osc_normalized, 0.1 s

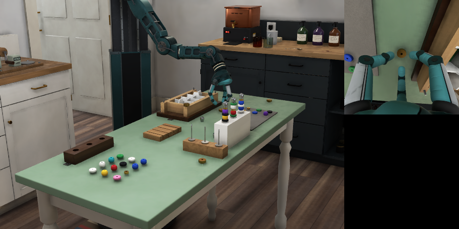R 471 389 51, 0 1 -100, -93 -38 0, 39, tips 0 -28 152, 25 14 153, -24 14 152. Base. Camera 2440 -278 644, -93 20 -30, 21 98 -2

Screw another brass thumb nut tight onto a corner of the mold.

[0.000, 0.000, -0.033, -0.008, 0.000, 0.002, 0.46, 0.000, 0.000, 0.000, 0.000, 0.000, 0.000, 0.000, 0.000, 0.000, 0.000, 0.000, 0.000]
